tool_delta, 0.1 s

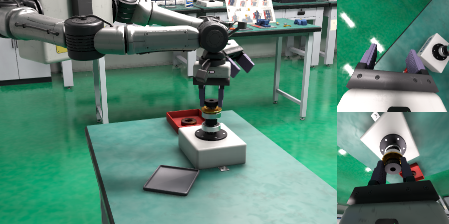R 110 361 1134, 0 100 0, -99 0 15, 37. L 228 333 1376, 59 60 -53, -67 0 -75, 72. Base. Camera 521, -1 33 95, 100 2 0

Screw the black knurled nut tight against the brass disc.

R499501500500500554490 L500500500500500500500 B500500500
